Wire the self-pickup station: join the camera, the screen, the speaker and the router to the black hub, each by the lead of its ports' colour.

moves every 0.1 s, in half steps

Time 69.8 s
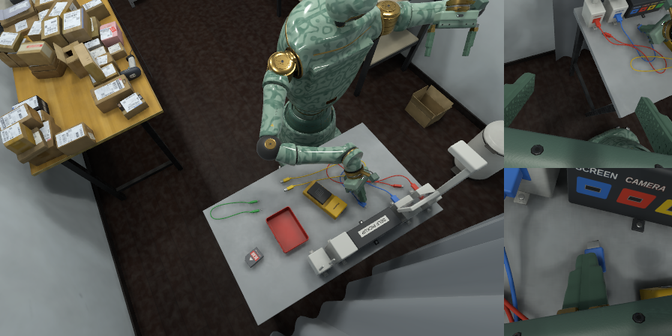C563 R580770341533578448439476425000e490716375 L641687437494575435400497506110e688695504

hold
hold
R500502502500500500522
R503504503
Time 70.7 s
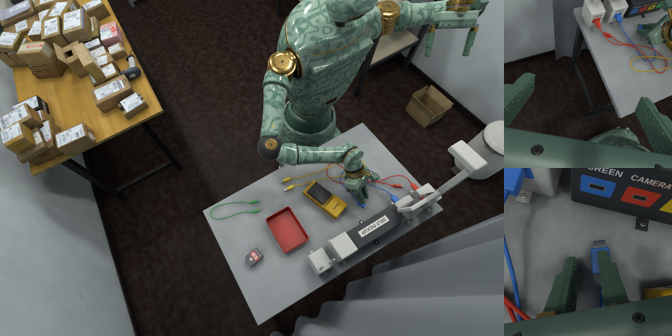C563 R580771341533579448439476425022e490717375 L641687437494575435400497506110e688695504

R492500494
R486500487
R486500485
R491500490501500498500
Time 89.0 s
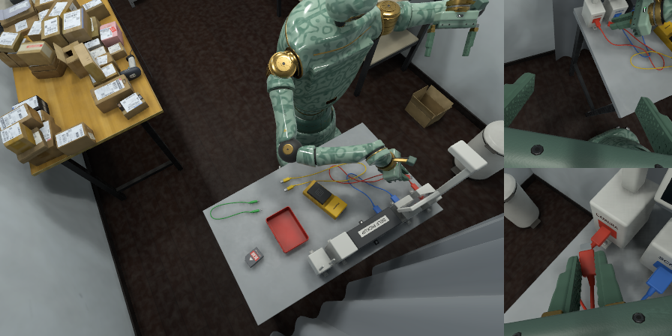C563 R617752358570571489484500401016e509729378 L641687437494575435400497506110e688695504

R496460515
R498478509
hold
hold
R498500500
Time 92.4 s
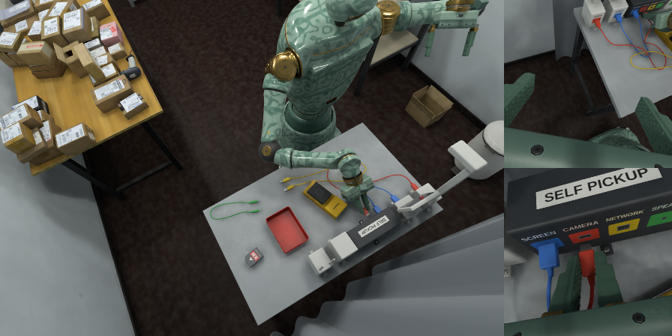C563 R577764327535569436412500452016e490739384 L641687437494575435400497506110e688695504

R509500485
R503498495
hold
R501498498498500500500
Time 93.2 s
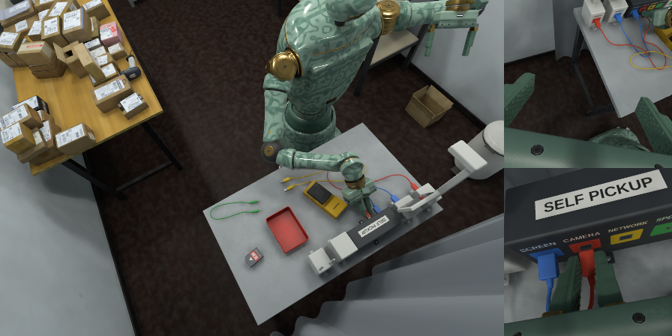C563 R579764325534569437412500452016e492738383 L641687437494575435400497506110e688695504

R511498479
R512498474
R512498474
R508500482
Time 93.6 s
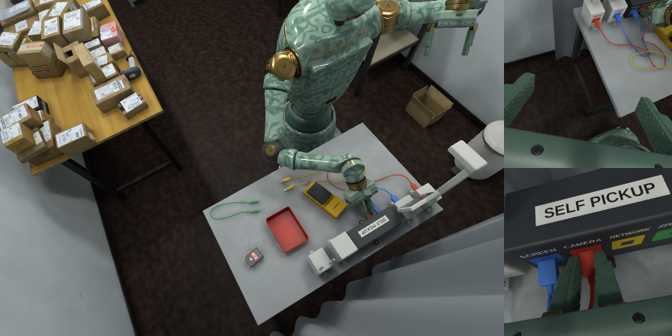C563 R579764323534570437412500452016e494738383 L641687438494575434400497506110e688695504

R503500489
R500500498
R498498500
hold
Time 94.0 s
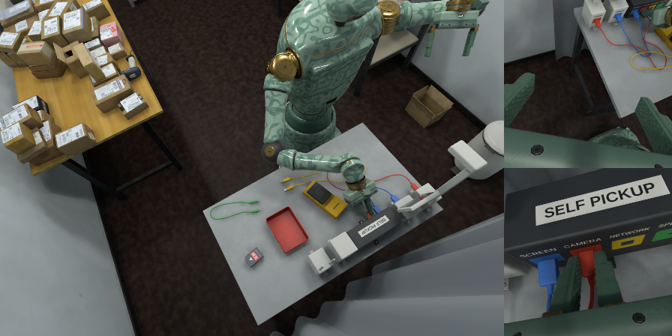C563 R579764323535569436412500452016e493738383 L641687437494575435400497506110e688695504

hold
R500498502
R499498504
hold
R497498505
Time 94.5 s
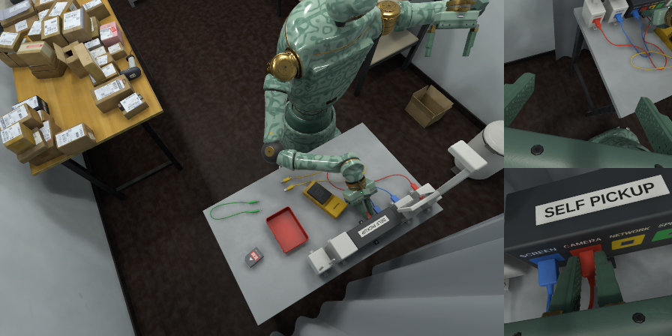C563 R579764323535568436412500452016e492738383 L642687437494576435400497506110e688695504

hold
hold
R499498502
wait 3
R498498500
hold
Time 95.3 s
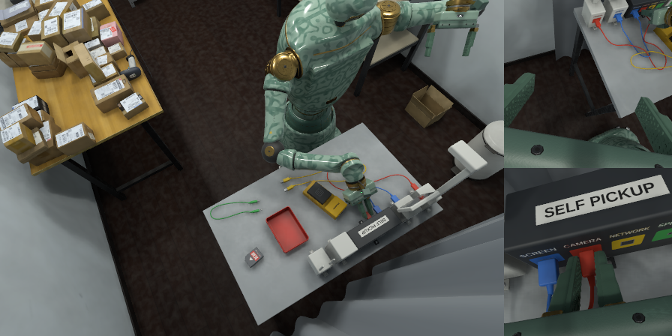C563 R579764323535568436412500452016e492738383 L641687437494575435400497506110e688695504

hold
hold
R498498500500500500524
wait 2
R500500502
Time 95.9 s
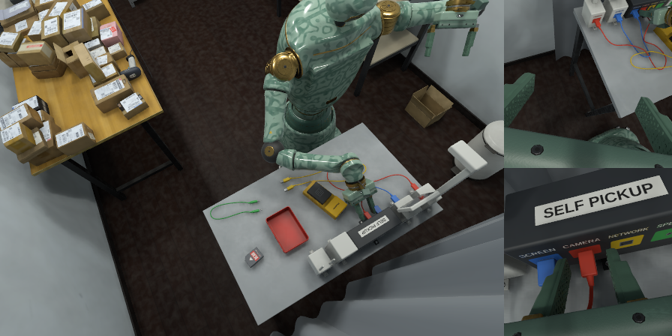C563 R579764323535568436412500452040e492738383 L641687437494575435400497506110e688695504

R497496505
R481480517
R463462527
R444454534500498500500
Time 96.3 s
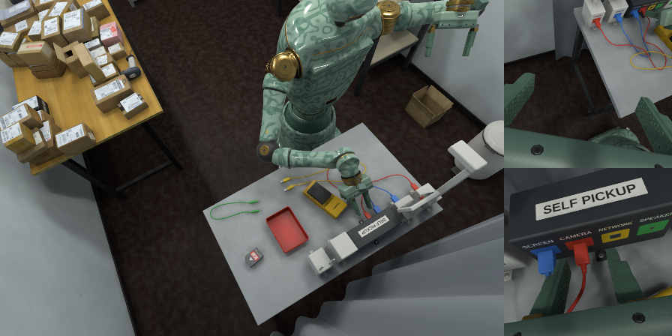C563 R575760327535568436412500452040e488737383 L641687437494575435400497506110e688695504

R428454536
R418458534500496500500
R411458532500496500500
R411462530500496500500
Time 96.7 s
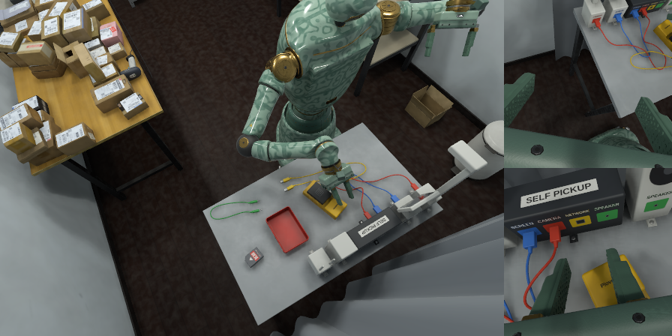C563 R558751334537568436413500450040e469730387 L641687437494575435400497506110e688695504

R410464528500496500500
R408466527500496500500
R406466527500496500500
R406468527500494500500
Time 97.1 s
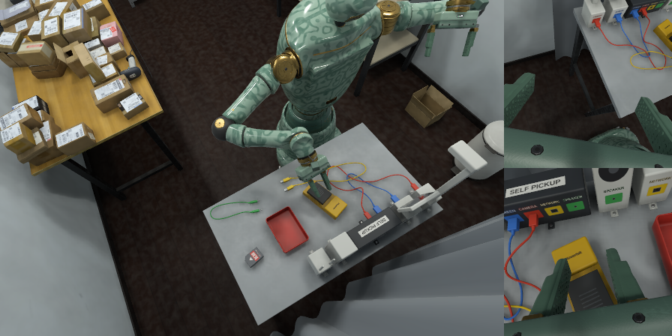C563 R535742341539567437415500447040e448714397 L641687437494575435400497506110e688695504

R407470525500494500500
R405470525500494500500
R405468525
R411472524500496500500
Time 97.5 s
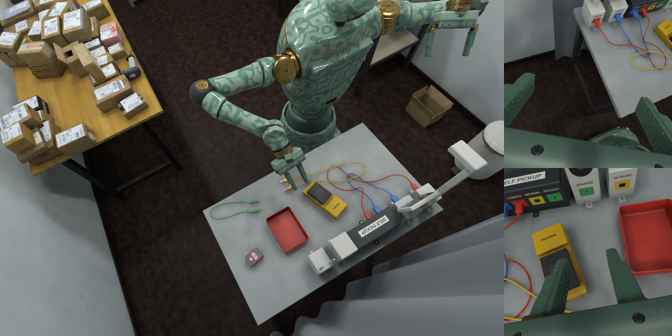C563 R515736347541567438417499444040e434686417 L641687437494575435400497506110e688695504

R416476520500494498500
R434482516500494498500e499432570
R453486509500496500500
R476492504
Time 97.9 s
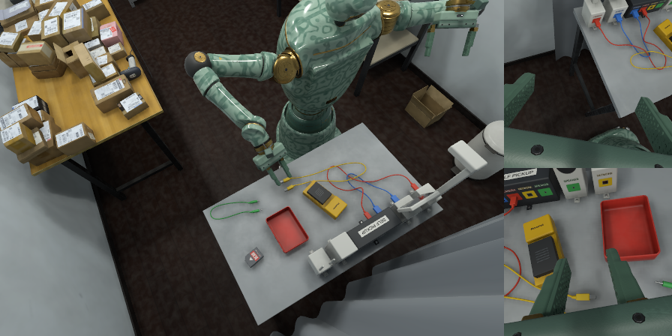C563 R502733350544566440419500441040e433670433 L641687437494575435400497506110e688695505

R494498501
hold
hold
hold
B500498500
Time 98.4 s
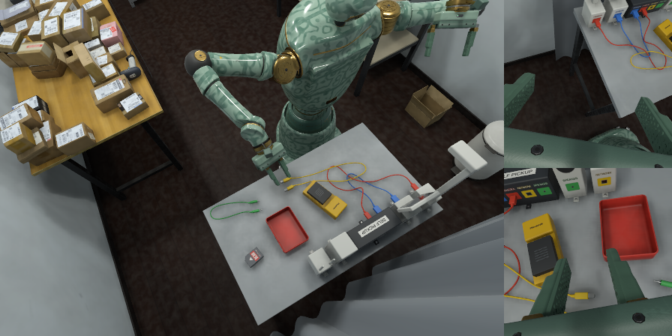C563 R502733350544567440419500441040e434669433 L641687437494575435400497506110e688695505

B499493500
B498489500
B498485500
B498481500
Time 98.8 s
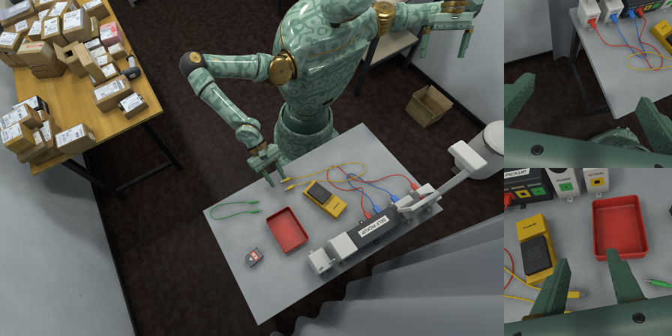C563 R497733348544567440419500441040e429669432 L636687435494575435400497506110e684695503

B497477500
B496473500
B495469500
B495466499
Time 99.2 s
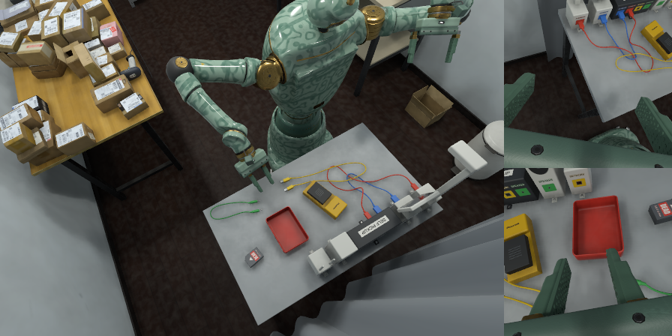C563 R487733344544567440419500441040e418669428 L626687432494575435400497506110e673695499

B495462499
B495458500
B494456500
B493453500
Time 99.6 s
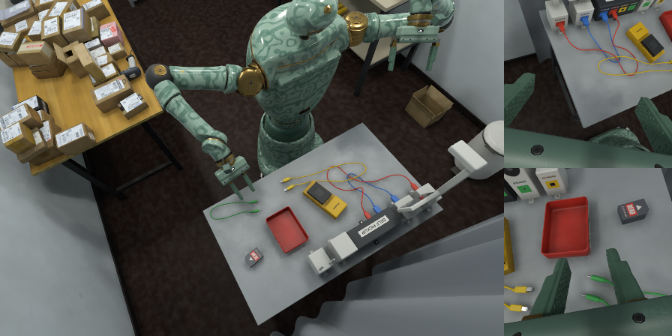C563 R467733337544567440419500441040e401669421 L606687424494576435400497506110e655695492

B493452500
B493449500
B493448499
B493446499
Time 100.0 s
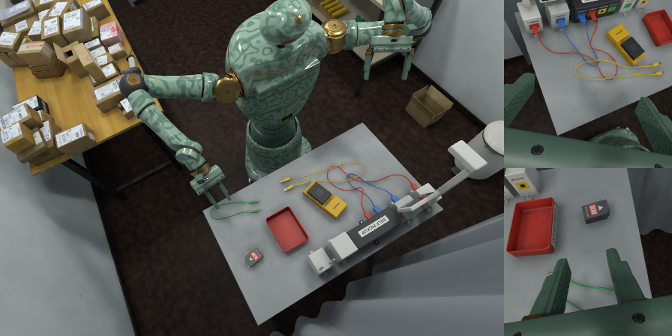C563 R445733329544567440419500441040e380669414 L585687416494575435400497506110e634695484

B493445499
B492444500
B492443500
B492443500
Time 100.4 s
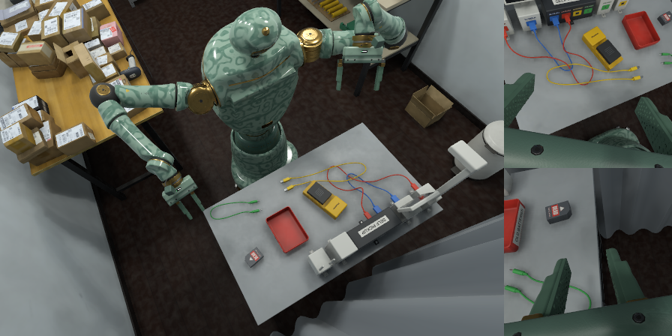C563 R421733320544567440419500441040e356669405 L561687407493575435400497506110e611695475

B492444499
B493445499
B493445500
B492445500
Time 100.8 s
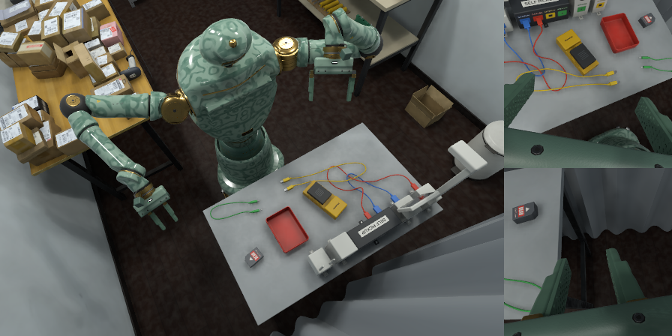C563 R398733311544567440419500441040e333669396 L538687398493575435400497506110e587695466

B492447500
B493450499
B494451499
B494453500
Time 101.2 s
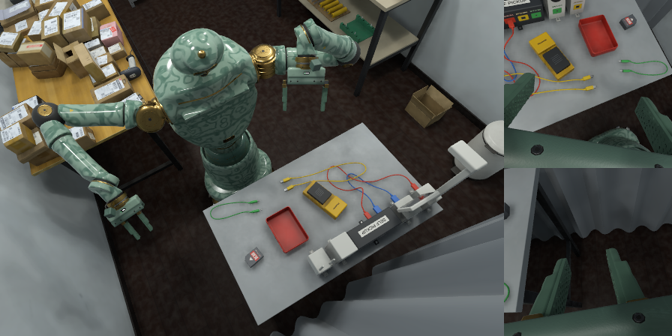C563 R376733304543567440419500442040e311669389 L516687390493575435400497507110e566695458

B494456500
B494460500
B495463500
B495466500
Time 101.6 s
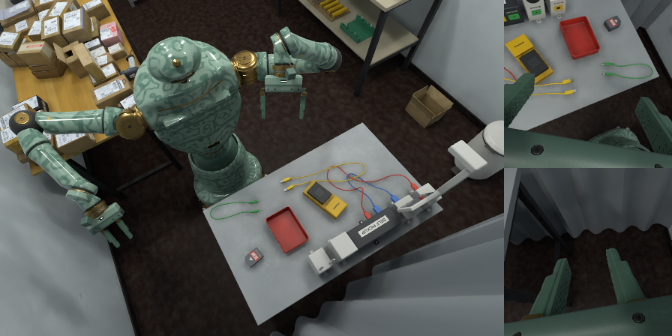C563 R360733298544567440419500442040e293669383 L500687385493575435400497506110e548695452

B496469499
B497473499
B497477500
B497481500
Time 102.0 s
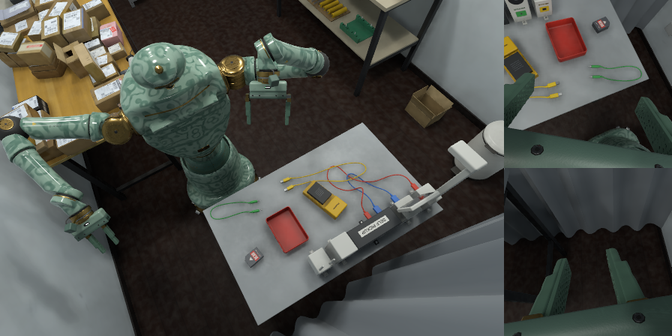C563 R348733294544567440419500442040e282669378 L488687380493576435400497507110e537695448

B498485500
B499489500
B499493500
hold
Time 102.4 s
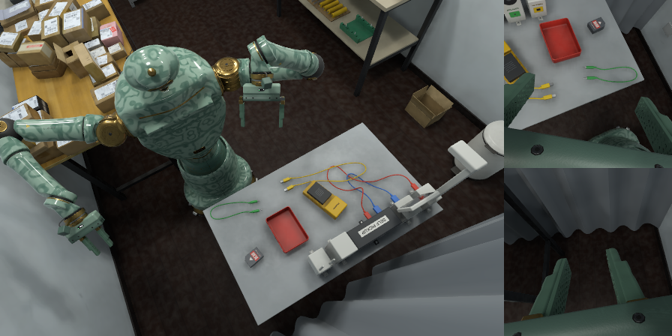C563 R344733292543567440419500442040e277669377 L484687379493576435400497507110e532695446

hold
hold
hold
hold
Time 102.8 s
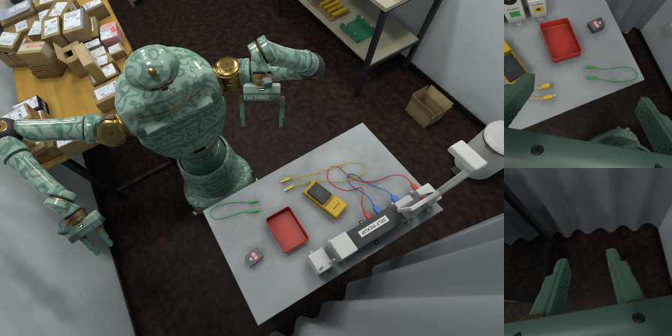C563 R344733292543567440419500442040e277669377 L485687379493575435400497507110e532695446

hold
L500502502500502500460
L504510499500510500460
L509522494500520500460
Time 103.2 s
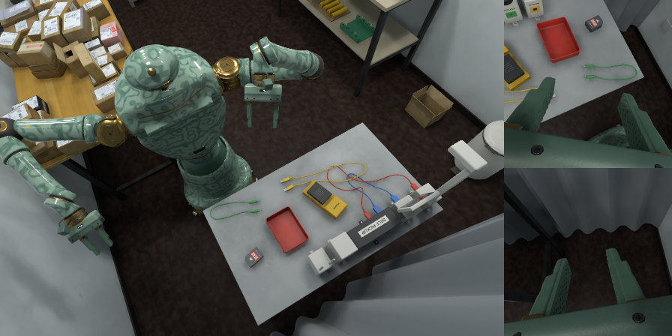C563 R344733293543567440419500442040e277669377 L485689378490576435401497512070e532696447

L520544489500528498476
L532564486500532498500
L537578483500534498500
L541584482500534498500
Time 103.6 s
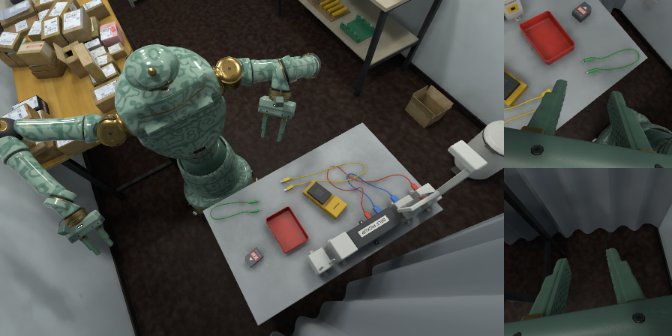C563 R345733293544567440419500442040e277669377 L492703375474576440407498537046e531706458

L543588481501534498500
L543590481501534498500
L545592481499534496500
L543592481499534496500
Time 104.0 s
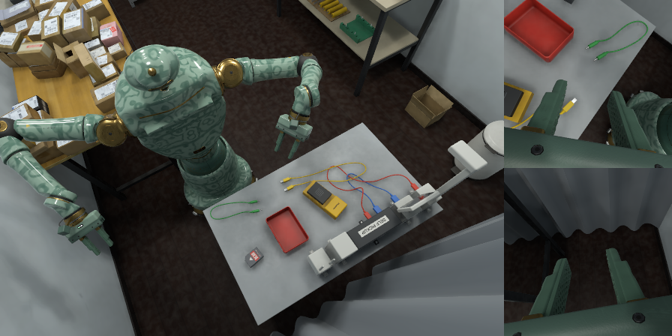C563 R344733293543567440419500442040e277669377 L502724370460576449420498561046e530711464

L541592482501534498500
L543590483501534498500
L543590483499536496500
L539590484499536496500
